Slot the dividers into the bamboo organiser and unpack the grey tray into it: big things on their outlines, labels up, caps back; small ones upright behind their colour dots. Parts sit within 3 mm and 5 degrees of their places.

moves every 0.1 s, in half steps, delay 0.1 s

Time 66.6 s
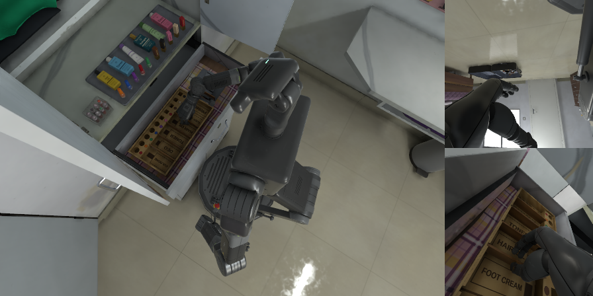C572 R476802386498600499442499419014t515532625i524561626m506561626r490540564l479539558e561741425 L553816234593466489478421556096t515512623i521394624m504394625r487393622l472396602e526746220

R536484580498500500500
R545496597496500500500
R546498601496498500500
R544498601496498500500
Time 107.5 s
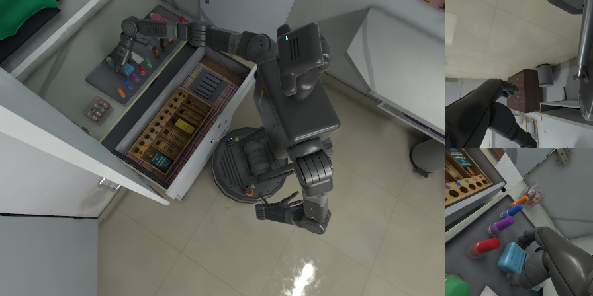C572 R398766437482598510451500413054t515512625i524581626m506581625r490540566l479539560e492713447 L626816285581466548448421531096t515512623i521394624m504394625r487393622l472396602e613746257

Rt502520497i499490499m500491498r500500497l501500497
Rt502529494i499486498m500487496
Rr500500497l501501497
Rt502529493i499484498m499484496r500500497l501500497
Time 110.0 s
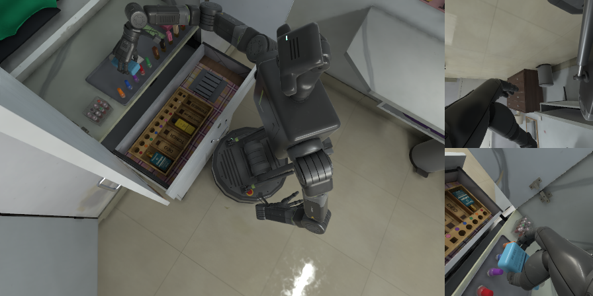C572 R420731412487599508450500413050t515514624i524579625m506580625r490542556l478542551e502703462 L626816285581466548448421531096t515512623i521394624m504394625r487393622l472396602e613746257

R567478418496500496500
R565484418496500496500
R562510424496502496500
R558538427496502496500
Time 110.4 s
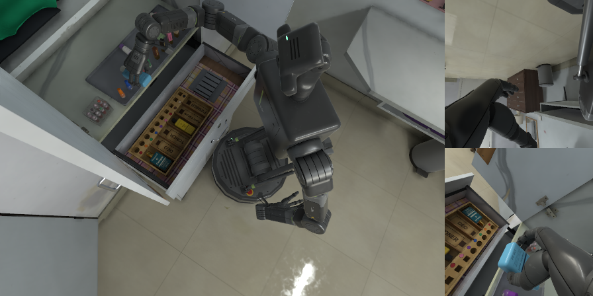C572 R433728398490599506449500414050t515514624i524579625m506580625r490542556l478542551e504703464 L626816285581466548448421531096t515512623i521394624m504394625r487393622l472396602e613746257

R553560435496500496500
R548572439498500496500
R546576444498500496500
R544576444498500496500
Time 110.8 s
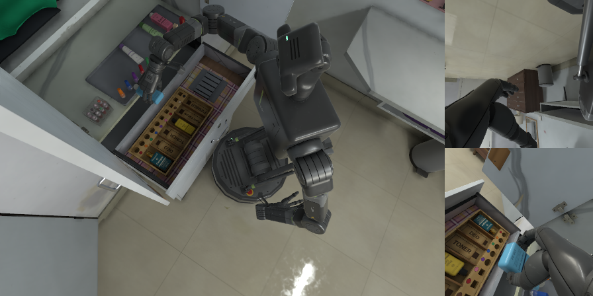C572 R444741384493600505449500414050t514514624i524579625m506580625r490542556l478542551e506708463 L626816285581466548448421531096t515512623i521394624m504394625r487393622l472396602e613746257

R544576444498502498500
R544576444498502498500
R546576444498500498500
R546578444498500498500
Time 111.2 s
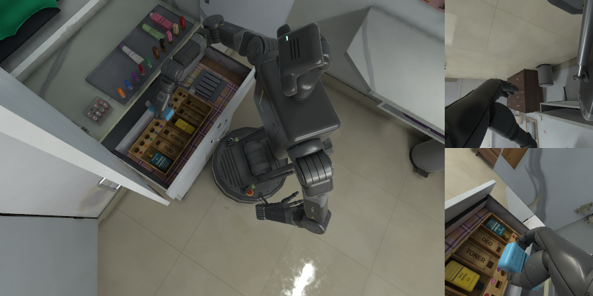C572 R454758373495600503448500415050t514514624i524579625m506580625r490542556l478542551e508718459 L626816285581466548448421531096t515512623i521394624m504394625r487393622l472396602e613746257

R546576444498500498500
R544578446496500496500
R539584454
R527584467
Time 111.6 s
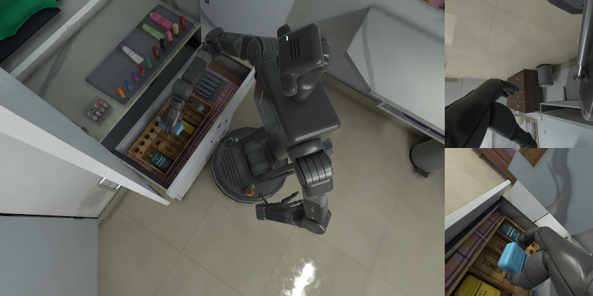C572 R465778360498600501448500415050t514514624i524579625m506580625r490542556l478542551e513732450 L626816284581466548448421531096t515512623i521394624m504394625r487393622l472396602e613746257

R516570482500502500500
R505552492
R500526498500500500500
hold
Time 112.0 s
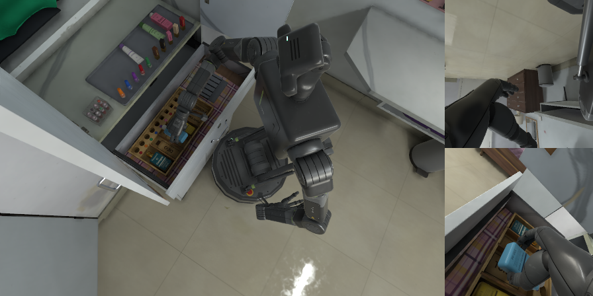C572 R468789358498600501447500415050t514514624i524579625m506580625r490542556l478542551e516737447 L626816284581466548448421531096t515512623i521394624m504394625r487393622l472396602e613746257

hold
hold
R498498502t503530493r500501500
R498502502
R491516507500500498500
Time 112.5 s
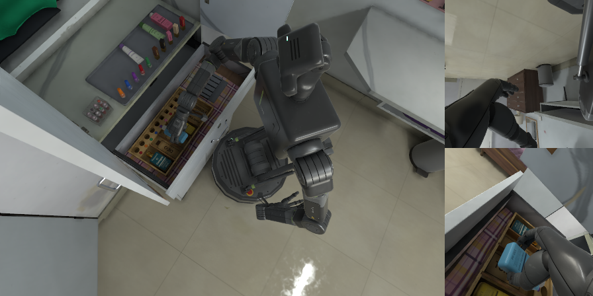C572 R467790358498600501447500415050t515514624i524579625m506580625r490543556l478542551e516737447 L626816284581466548448421531096t515512623i521394624m504394625r487393622l472396602e613746257

R485532511498502498500
R487542507498502498500
R496544502
R500536500
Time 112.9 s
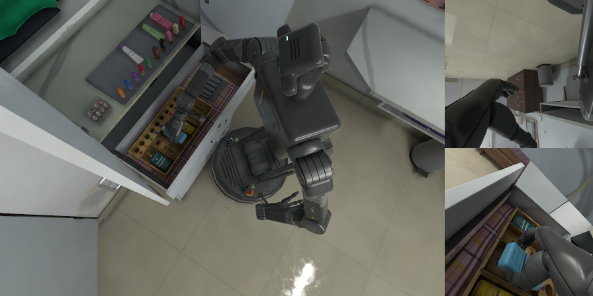C572 R465797359500600501447500415050t515514624i524579625m506580625r490543556l478542551e516738447 L626816285581466548448421531096t515512623i521394624m504394625r487393622l472396602e613746257

R500528500
R500514500
R498504500500500500500
R498498500
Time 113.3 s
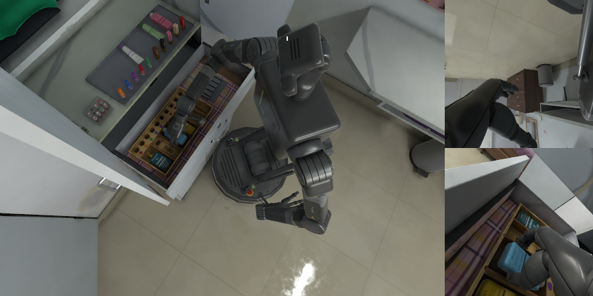C572 R466802359500600501447500415050t515514624i524579625m506579625r490543556l478542551e517740445 L626816285581466548448421531096t515512623i521394624m504394625r487393622l472396602e613746257

hold
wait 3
R498500502
hold
hold
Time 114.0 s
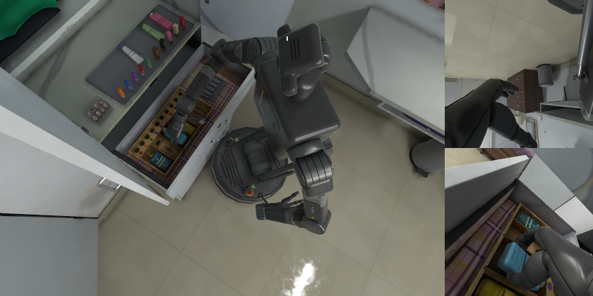C572 R465802359500600500447500415050t515514624i524579625m506580625r490543556l478542551e517739445 L626816284581466548448421531096t515512623i521394624m504394625r487393622l472396602e613746257

hold
R498498498
R498498498500498500500t502523496i499488498m500488497
Rt501508499i500496499m500496499
Rt500499500i500501500m500501500
Rt500499500i500501500
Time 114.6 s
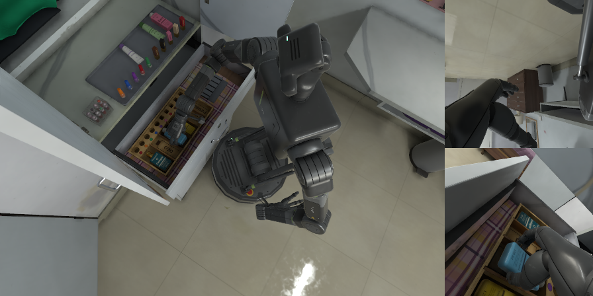C572 R465802359500600500447500415051t515514624i524580625m507580625r490543556l478542551e517739445 L626816284581466548448421531096t515512623i521394624m504394625r487393622l472396602e613746257

Rt500499500i500502500m500502500
Rt500499500i500502500m500502500
Rt500494500i500505500m500505500r500499501l500499501
Rt500496500i500503500m500503500r500498504l500500503
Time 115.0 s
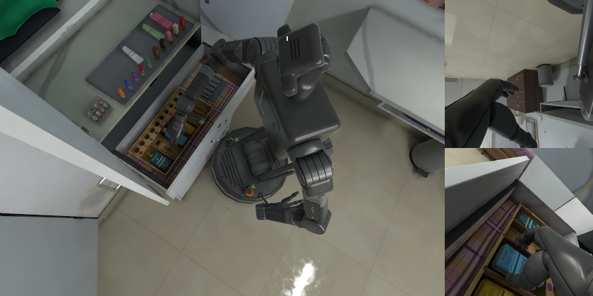C572 R465802359500600500447500415056t515511624i524582625m507583625r490543556l478542551e517739445 L626816284581466548448421531096t515512623i521394624m504394625r487393622l472396602e613746257

Rt500498500l500499504
Rr500499507l501497504
R500496500l501498505
R500474500r500500504
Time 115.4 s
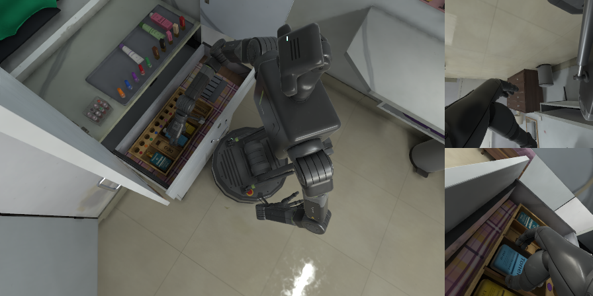C572 R465802359500600500447500415062t515508624i524585625m507585625r490540562l478539556e517739445 L626816284581466548448421531096t515512623i521394624m504394625r487393622l472396602e613746257

R498448500r500500502
R498418500l500500502
R498398500r500500501l500500501e474466521
R498390500
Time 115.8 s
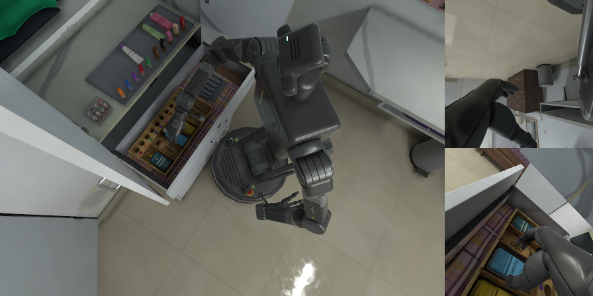C572 R465789359500600500447500415062t515508624i524585625m507585625r490540565l479539559e514734449 L626816284581466548448421531096t515512623i521394624m504394625r487393622l472396602e613746257

R498390500
R498390500
R498388500
R500390500500502498500
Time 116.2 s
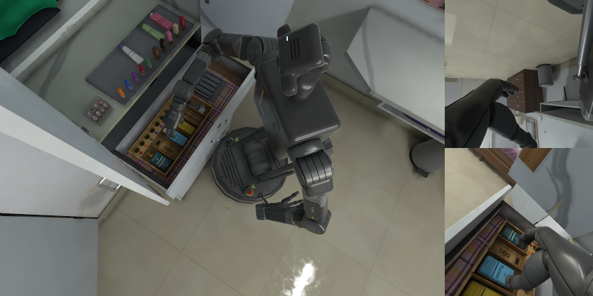C572 R465765359500600500447500415062t515508624i524585625m507585625r490540566l478539559e507727451 L626816285581466548448421531096t515512623i521394624m504394625r487393622l472396602e613746257

R498396500
R498416500
R498444500
R498470500
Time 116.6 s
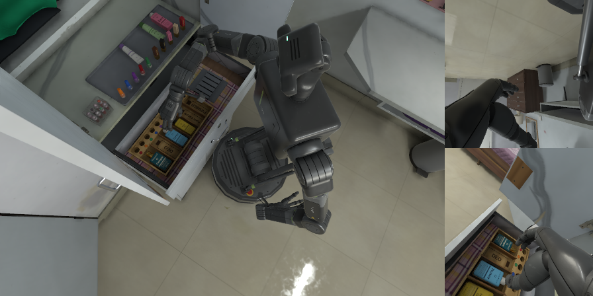C572 R465747359500600500447500415062t515508624i524585625m507585625r490540566l478539559e502723450 L626816284581466548448421531096t515512623i521394624m504394625r487393622l472396602e613746257

hold
hold
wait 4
R498500498
hold
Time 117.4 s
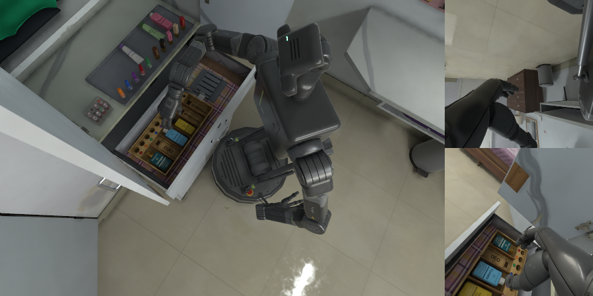C572 R465743359500600500447500415062t515508624i524585625m507585625r490540566l478539559e500722450 L626816284581466548448421531096t515512623i521394624m504394625r487393622l472396602e613746257

hold
hold
Re505512492
Re514538477
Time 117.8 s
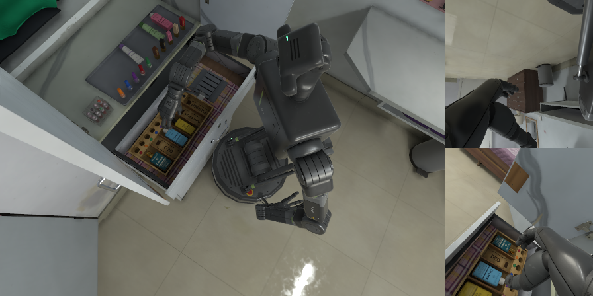C572 R465743359500600500447500415062t515508624i524585625m507585625r490540566l478539559e500722449 L626816284581466548448421531096t515512623i521394624m504394625r487393622l472396602e613746257

Re520560460
Re523566450
Re524566442
Re525562436
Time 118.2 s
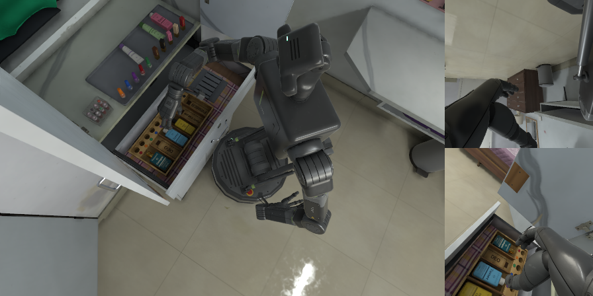C572 R465743359501600500447500415062t515508624i524585625m507585625r490540566l478539559e506736439 L626816284581466548448421531096t515512623i521394624m504394625r487393622l472396602e613746257

Re525558432
R498498500e525552428
Re526546422
Re521534436
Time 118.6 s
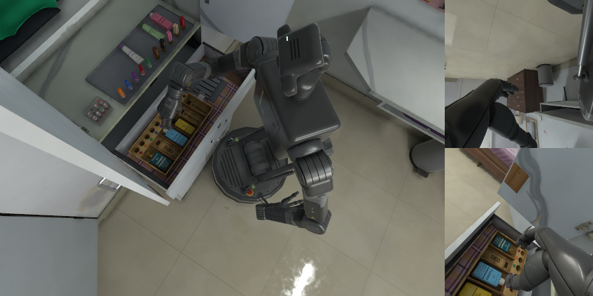C572 R465743359501600500447500415062t515508624i524585625m507585625r490540566l478539559e512747424 L626816284581466548448421531096t515512623i521394624m504394625r487393622l472396602e613746257

hold
hold
hold
hold
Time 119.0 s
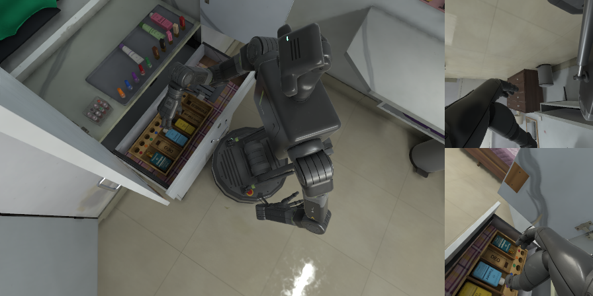C572 R465743359501600500447501415062t515508624i524585625m507585625r490540566l478539559e513749420 L626816284581466548448421531096t515512623i521394624m504394625r487393622l472396602e613746257

B501501506
B502502520
B502503533
B502503535
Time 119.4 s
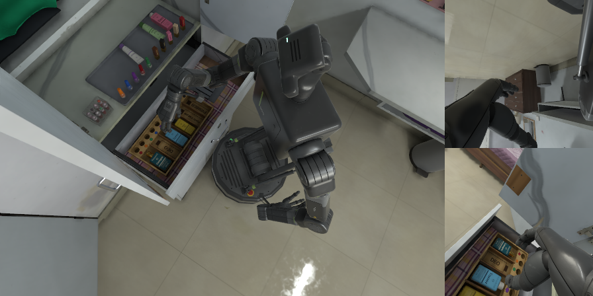C572 R465743354500600500450500413062t515508624i524585625m507585625r490540566l478539559e511749418 L628816286579466551447421529096t515512623i521394624m504394625r487393622l472396602e615746257

B502502523
R500500500
hold
hold
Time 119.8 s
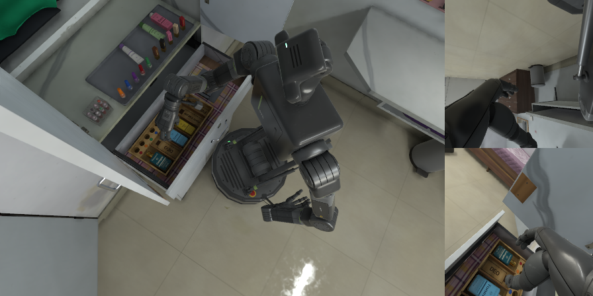C572 R464743347500600501455501411062t515508624i524585625m507585625r490540566l478539559e506749412 L631816288576466556445421526096t515512623i521394624m504394625r487393622l472396602e621746259

hold
hold
hold
R495500526502500500500e496486540
R492500556502502500500e499476574
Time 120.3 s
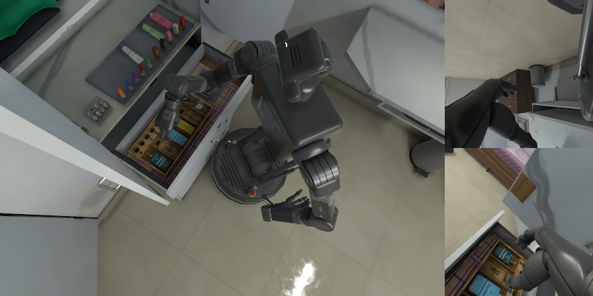C572 R465743347501600500455501411062t515508624i524585625m507585625r490540566l478539559e505748415 L631817288576466556445420526096t515512623i521394624m504394625r487393622l472396602e621746259

R489500585504502500500e508464603
R488500601504502500500e522464603
R485498607506504501500e535470588
R485498607506504501500e541476570
